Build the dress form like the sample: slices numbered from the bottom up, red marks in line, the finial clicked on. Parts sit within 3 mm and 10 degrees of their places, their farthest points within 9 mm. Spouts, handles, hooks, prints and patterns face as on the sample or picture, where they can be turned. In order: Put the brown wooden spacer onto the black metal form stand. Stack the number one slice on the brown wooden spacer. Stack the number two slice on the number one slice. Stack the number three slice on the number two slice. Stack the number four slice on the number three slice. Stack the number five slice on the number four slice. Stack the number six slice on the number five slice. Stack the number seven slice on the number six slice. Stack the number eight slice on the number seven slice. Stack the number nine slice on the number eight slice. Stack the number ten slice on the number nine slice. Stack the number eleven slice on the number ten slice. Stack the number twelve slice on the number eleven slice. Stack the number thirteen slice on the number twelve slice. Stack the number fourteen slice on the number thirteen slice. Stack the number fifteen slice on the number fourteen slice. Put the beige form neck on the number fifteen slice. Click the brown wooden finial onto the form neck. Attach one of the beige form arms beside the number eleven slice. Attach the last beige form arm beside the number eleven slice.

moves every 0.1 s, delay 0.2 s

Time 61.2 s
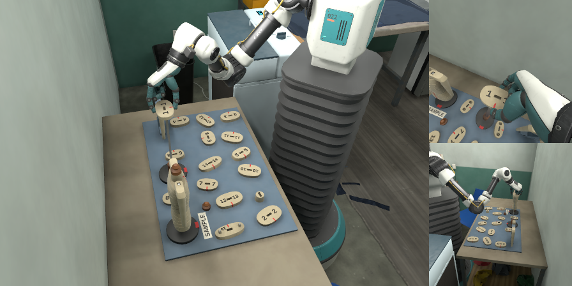C543 R461667467509594467403500475033t515514624i516579625m506545563r490543556l478542551e515676537

hold
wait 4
R503498501500500501500
R503499501500500502500
R503501501500499503500
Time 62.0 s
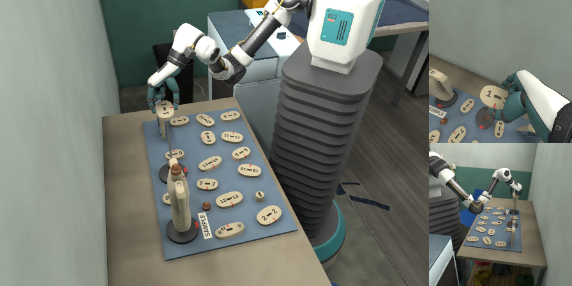C543 R461667467509594467403500475033t515514624i516579625m506545563r490543556l478542551e516676538

R502503501
R502504501
R502505500
R502505500
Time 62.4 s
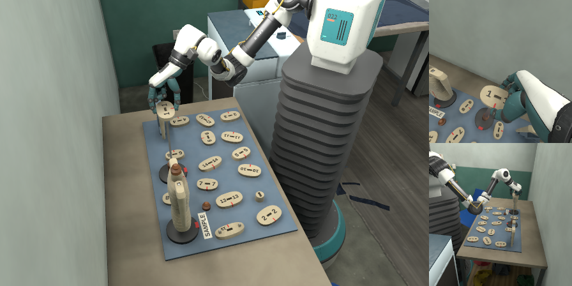C543 R461668467506594467403497474033t515514624i516579625m506545563r490543556l478542551e517678539

R502505500
R501504500
R501504500
R501504500
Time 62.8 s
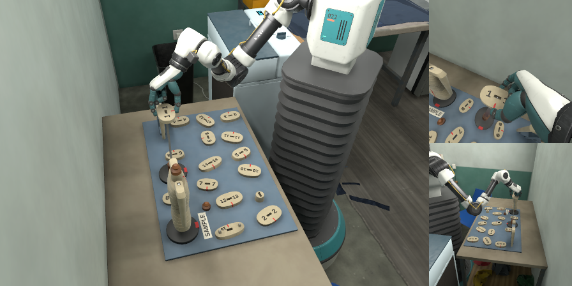C543 R461671467506594467403497474033t515514624i516579625m506545563r490543556l478542551e518679540

R502502500
R502500500
hold
hold
